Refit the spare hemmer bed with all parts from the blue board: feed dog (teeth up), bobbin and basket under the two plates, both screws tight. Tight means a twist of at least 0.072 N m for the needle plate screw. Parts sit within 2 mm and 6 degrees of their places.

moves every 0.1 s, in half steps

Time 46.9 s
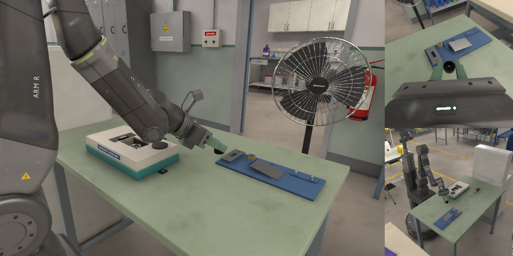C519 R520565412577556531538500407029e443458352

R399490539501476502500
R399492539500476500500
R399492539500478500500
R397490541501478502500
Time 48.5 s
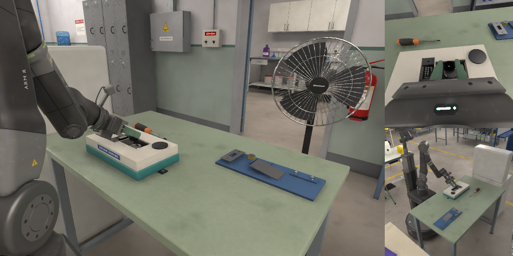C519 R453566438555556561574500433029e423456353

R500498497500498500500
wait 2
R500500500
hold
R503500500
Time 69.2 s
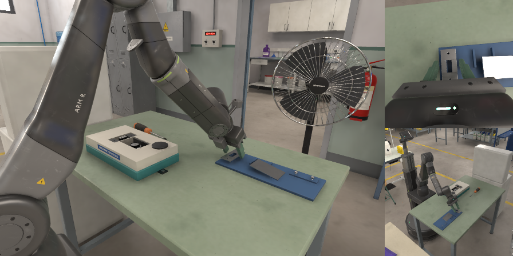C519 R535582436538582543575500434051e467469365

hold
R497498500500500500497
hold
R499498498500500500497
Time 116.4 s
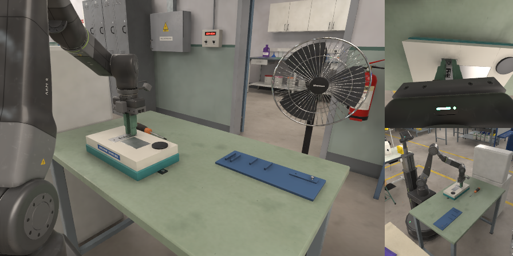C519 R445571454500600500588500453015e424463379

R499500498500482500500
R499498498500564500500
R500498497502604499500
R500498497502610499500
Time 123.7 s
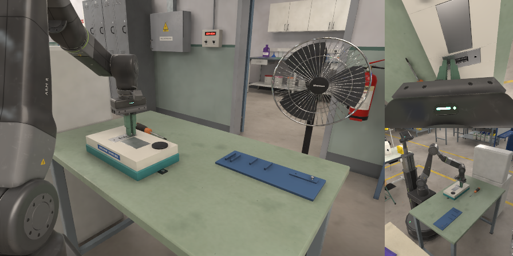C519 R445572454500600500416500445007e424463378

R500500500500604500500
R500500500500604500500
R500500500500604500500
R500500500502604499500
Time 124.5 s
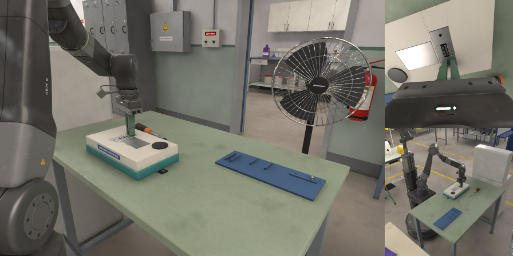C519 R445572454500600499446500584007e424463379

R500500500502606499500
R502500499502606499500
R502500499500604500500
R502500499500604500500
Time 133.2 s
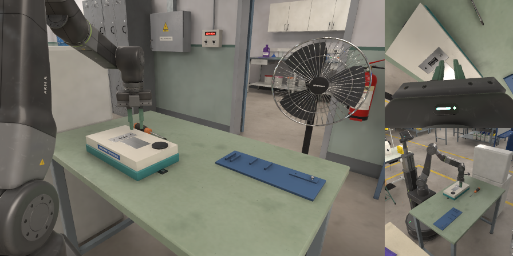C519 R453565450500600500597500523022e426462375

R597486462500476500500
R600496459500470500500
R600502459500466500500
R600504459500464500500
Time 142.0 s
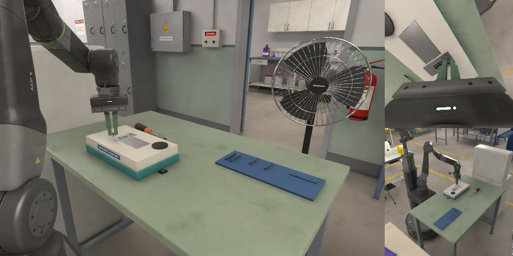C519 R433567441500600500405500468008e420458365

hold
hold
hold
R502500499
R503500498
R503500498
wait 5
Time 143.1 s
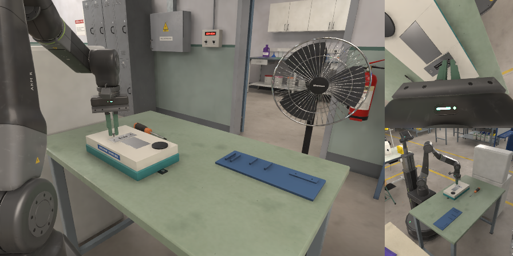C519 R434567441500600500405500469008e420458365

R500504497
R500510497
R499510498
R500508500
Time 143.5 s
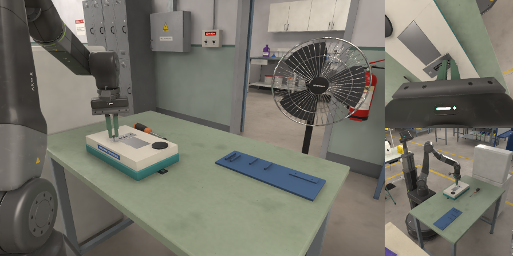C519 R434569441500600500405500469008e420458365

R502506499
R500506497
R500504497
R500504500
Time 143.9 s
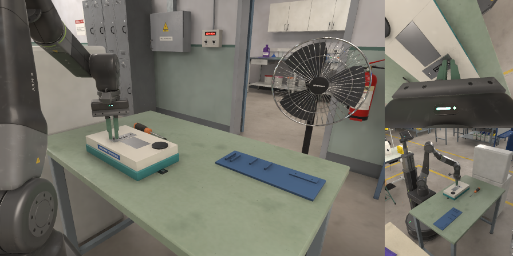C519 R434571441500600500405500469008e420459366

hold
hold
R500498497
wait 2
R502502499
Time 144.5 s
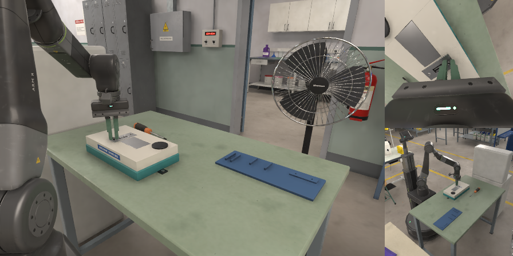C519 R434571441500600500405500469008e420459367

R502504499500506500500
R500504500500544500500
R499500498500584500500
R499500498500602500500
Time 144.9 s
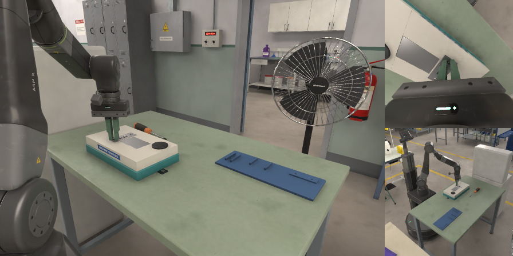C519 R434572441500600500401500510008e420459367

R499500498500604500500
R499500498500604500500
R499500498500606500500
R499500498500606500500
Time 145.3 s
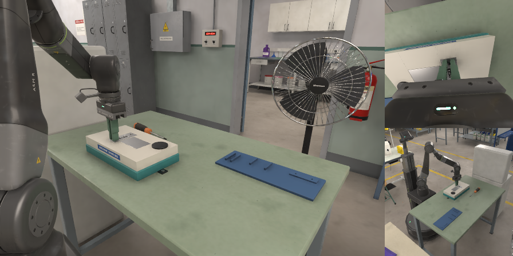C519 R434572441500600500438500578008e420459367

R499500498500604500500
R499500498500604500500
R499500498500606500500
R499500498500606500500
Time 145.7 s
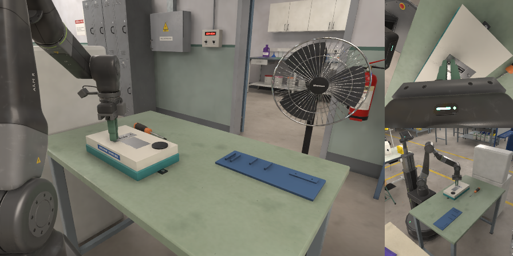C519 R434572441500600499512501599008e420459367

R497500500500606500500
R497500500502606499500
R497500500502606499510
R498500501501604502507
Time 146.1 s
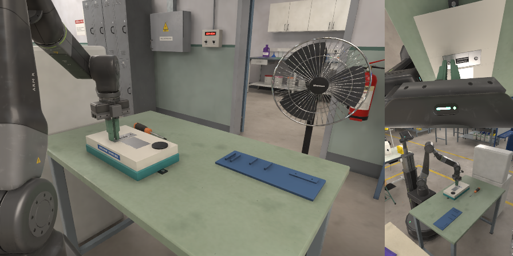C519 R434572441501600500573500568008e420459367

R498500501501598502500
R498500501502562499500
hold
hold
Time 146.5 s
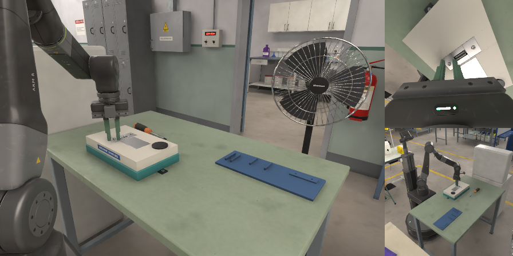C519 R433572441501600500596499528018e420459367

R500498497501500502500
hold
hold
R502500499
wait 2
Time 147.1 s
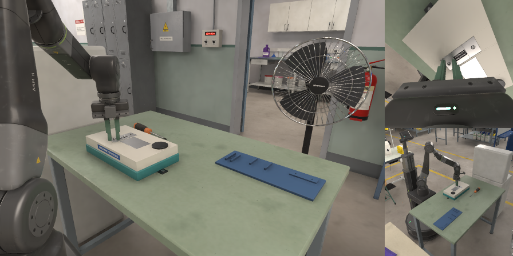C519 R434572441500600500596500528015e420459367

hold
R500498497500454500500
R500498497500408500500
R502500499500392500500
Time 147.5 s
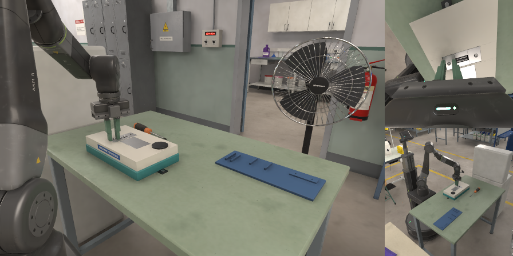C519 R434572441500600500575500566015e420459367

R500500500500390500500
R500498500500390500500
R500498497500390500500
R500498497500390500500
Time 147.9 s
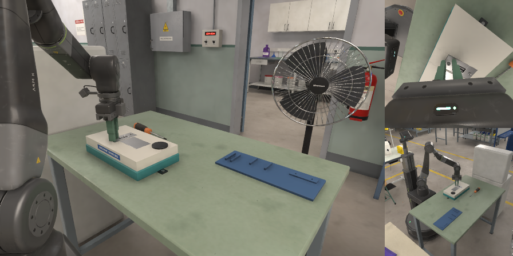C519 R434572441500600500502500600015e420459367

R502500499500390500500
R500500500500390500500
R499498498500390500500
R500498497500392500500
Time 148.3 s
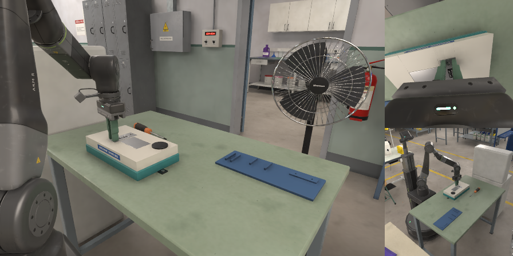C519 R433572441500600500427500569015e420459367

R502498499500392500500
R502500499500390500500
R500500497500390500500
R500498497500390500500
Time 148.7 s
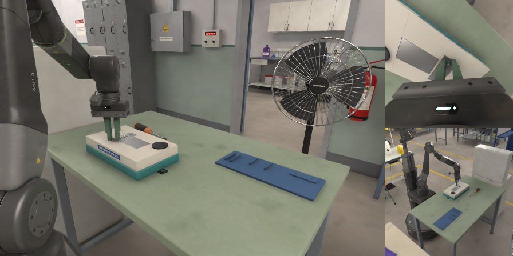C519 R434572441500600500400500493015e420459367

R502498499500390500500
R500500500500390500500
R500500500500390500500
R500498497500390500500
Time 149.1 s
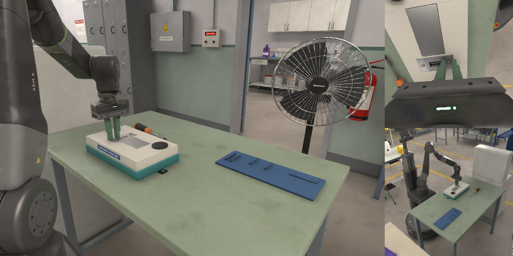C519 R434572441500600500438500421015e420459367

R500498497500390500500
R502498499500392500500
R500498500500392500500
R500500497500390500500
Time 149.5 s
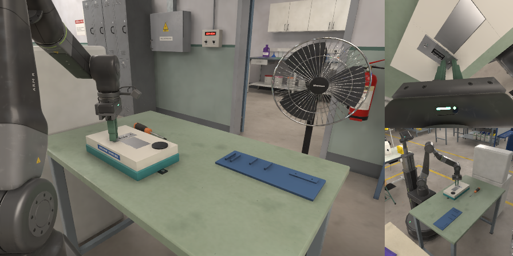C519 R433572441500600500516500401015e420459367

R500500497500390500500
R502498499500390500500
R500498500501390502485
R500500500501390502500
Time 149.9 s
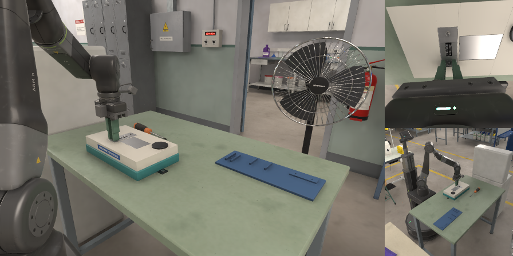C519 R434572441500600500578500437015e420459367

R500500497500406500500
R500498497500482500500
R499498498500564500500
R499498498500604500500
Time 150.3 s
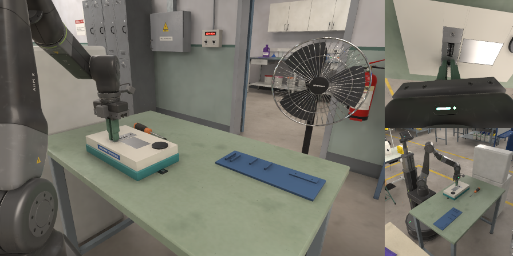C519 R434572441500600500581500441008e420459367

R499498498500610500500
R499498498500612500500
R499498498500612500500
R499498498500610500500
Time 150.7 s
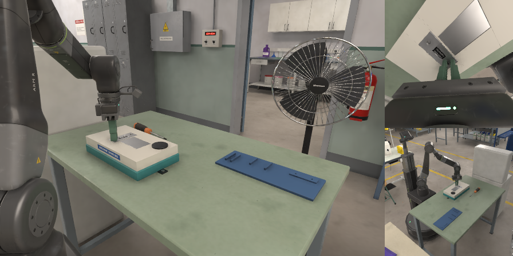C519 R434572441500600500511500401008e420459367

R499498498500610500500
R499498498500612500500
R499498498500612500500
R497498500500610500500
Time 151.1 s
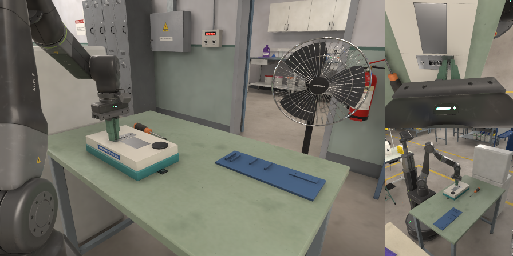C519 R434572441500600500442500419008e420459367

R498498501500610500500
R498498501503610500500
R500498500503610500500
R500498500500610500500
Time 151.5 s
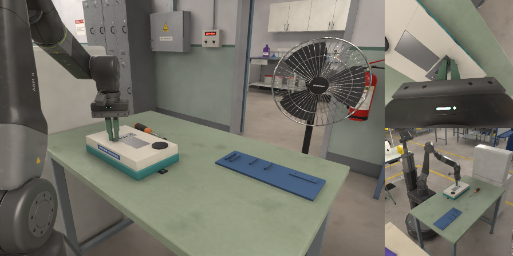C519 R434572441500600500400500498008e420459367

R500498500500610500500
R500498500502610499500
R500498500502610499500
R500498500501608502500
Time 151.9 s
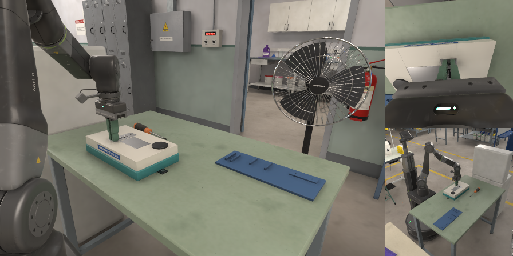C519 R434572441500600500424501565008e420459367

R500498500501608502500
R500498500502610499500
R500498500502610499500
R500498500500610500500
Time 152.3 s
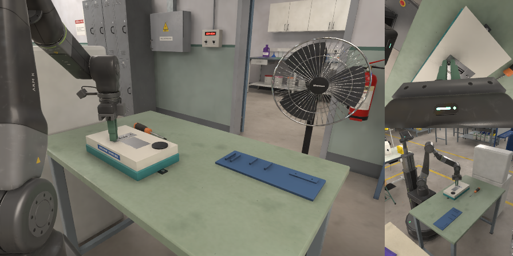C519 R434572441500600500497500600008e420459367

R500498500500610500500
R500498500500610500500
R500498500502610499510
R500498500502610499507
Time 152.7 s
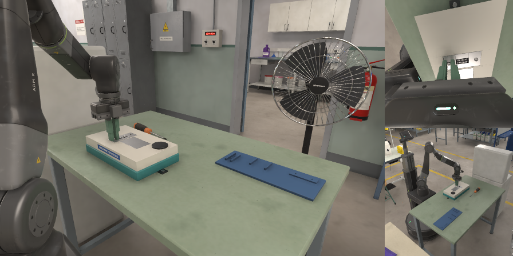C519 R434572441500600500579500562008e420459367

R500498500500602500500
R499498498500564500500
R500500497
hold
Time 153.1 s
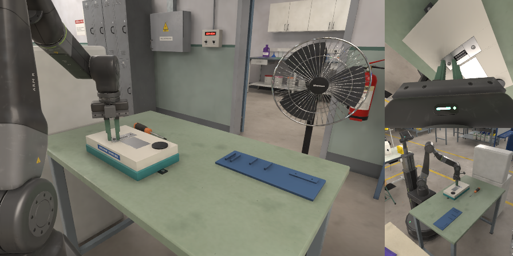C519 R434572441500600500596500528015e420459367

hold
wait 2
R500498497501454502500
R500498497501408502500
R502500499500392500500
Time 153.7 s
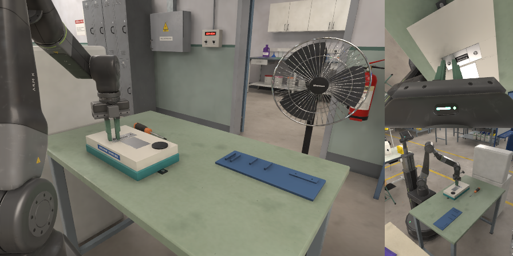C519 R434572441500600500581500558015e420459367

R500500500500392500500
R500498500500390500500
R500498497500390500500
R500498497500390500500
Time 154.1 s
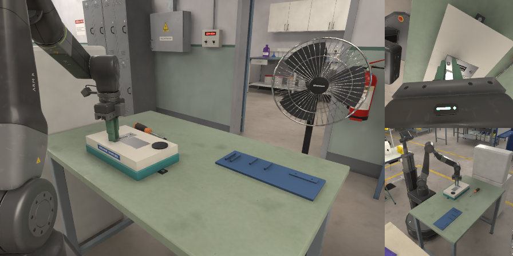C519 R434572441500600500512500599015e420459367

R502500499500390500500
R502500499500390500500
R500498497500390500500
R499498498500390500500
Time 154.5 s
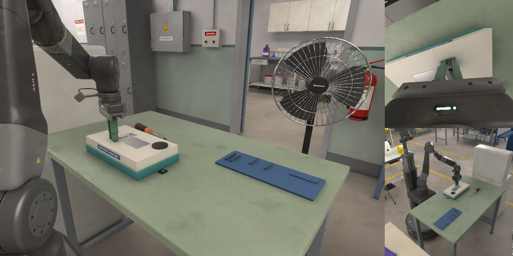C519 R434572441500600500435500576015e420459367

R500498500498390501500
R502500499498392501500
R502500499500392500500
R500498497501390502500
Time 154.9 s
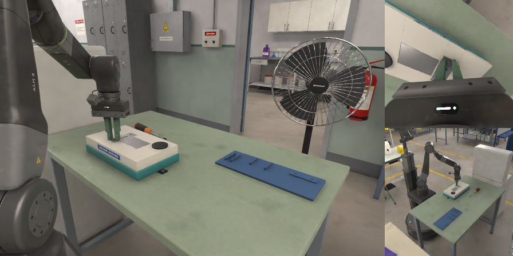C519 R434572441500600500400500504015e420459367

R500498497501390502500
R502498499500390500500
R500498500500390500500
R500500500500390500500
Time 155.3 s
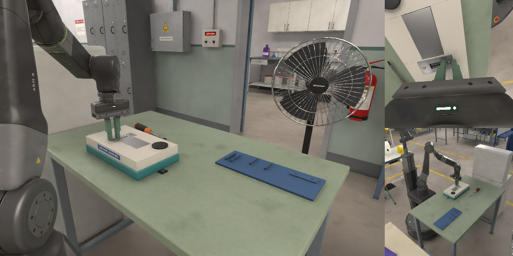C519 R434572441500600500430500428015e420459367

R500500497500390500500
R500498497500390500500
R500498497500390500500
R502500499501392502500
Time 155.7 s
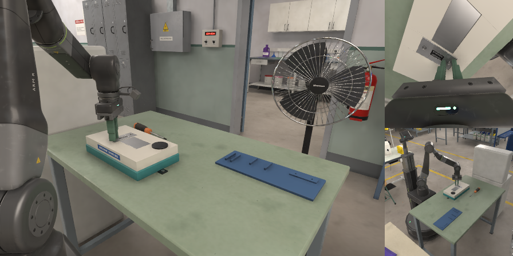C519 R434572441500600499496499400015e420459367

R502500499501392502500
R502498499500390500500
R499498498502390499485
R499498498501390502500
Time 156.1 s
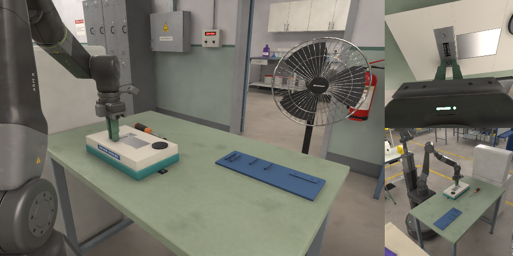C519 R434572441500600500577500437015e420459367

R500498497500406500500
R502500499500482500500
R500500500500564500500
R500500500500604500500
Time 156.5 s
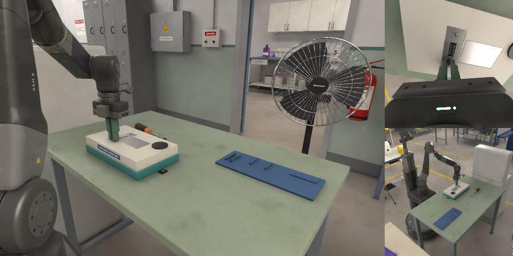C519 R434572441500600500586500450008e420459367

R500500500500610500500
R500500500500610500500
R500500500502610499500
R500500500502610499500
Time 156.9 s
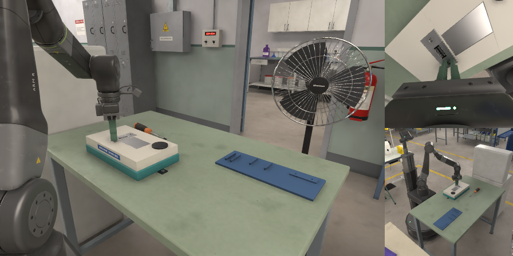C519 R434572441500600500521500402008e420459367

R500500500500610500500
R500500500500610500500
R500500500500610500500
R500500500500610500500
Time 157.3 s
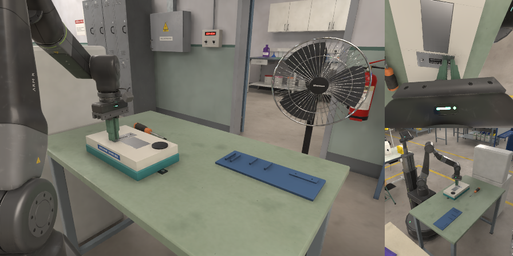C519 R434572441500600499442500419008e420459367

R500500500500610500500
R500500500502610499500
R499500498502610499500
R499500498501610502500
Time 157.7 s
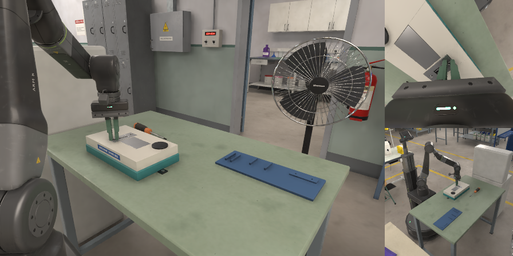C519 R434572441500600500401500488008e420459367

R499500498501608502500
R499500498500608500500
R500500500500610500500
R500500500500610500500
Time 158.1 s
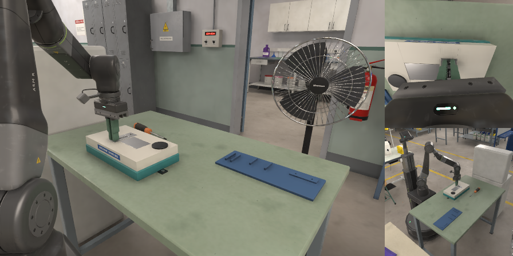C519 R434572441500600500418500557008e420459367

R500500500500610500500
R499500498500610500500
R499500498502610499500
R500500500502610499500
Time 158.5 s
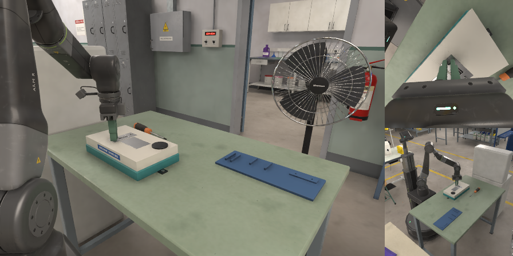C519 R434572441500600500497500600008e420459367

R500500500500610500500
R500500500501610502500
R500500500501610502510
R500500500500610500507
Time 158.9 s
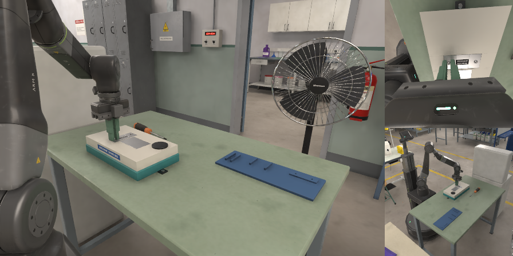C519 R434572441500600500564500577008e420459367

R500500500500602500500
R499500498502562499500
R500498497502522499500
hold
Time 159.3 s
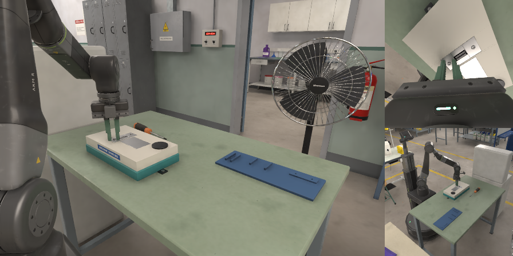C519 R433572441500600500596500528015e420459367

hold
hold
hold
R500500497500454500500
R500500497500408500500
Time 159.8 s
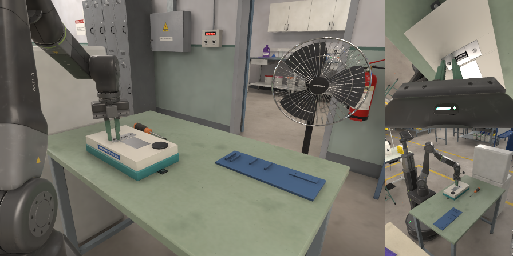C519 R434572441500600500587500549015e420459367

R500498500500392500500
R500498500500390500500
R502500499498390501500
R500500497498390501500
